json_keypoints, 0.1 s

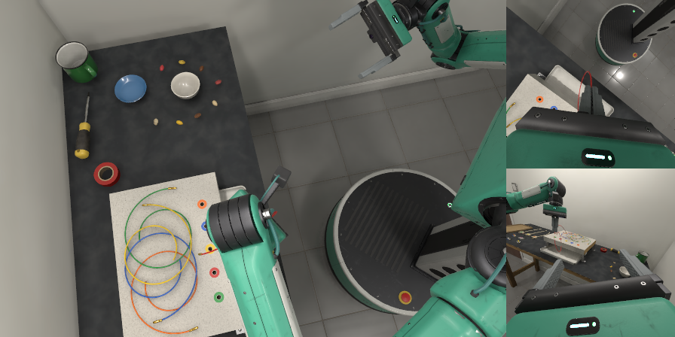R 486 -21 1074, 40 91 -7, 87 -36 34, 110. L 446 374 1010, -9 -29 -95, -96 27 1, 1. Camera 391 508 1746, 17 -27 -95, -84 -54 0
{"right": {"points": [437.4, -130.1, 1083.0, 429.0, 2.7, 1052.3, 542.2, -43.7, 1096.4]}, "left": {"points": [456.4, 409.5, 1124.3, 435.3, 377.1, 1010.2, 455.9, 371.4, 1010.1]}}

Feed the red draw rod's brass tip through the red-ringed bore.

{"right": {"points": [437.3, -129.8, 1082.9, 428.9, 3.0, 1052.3, 542.1, -43.4, 1096.5]}, "left": {"points": [456.5, 409.7, 1123.5, 436.2, 377.1, 1009.3, 455.6, 371.7, 1009.2]}}
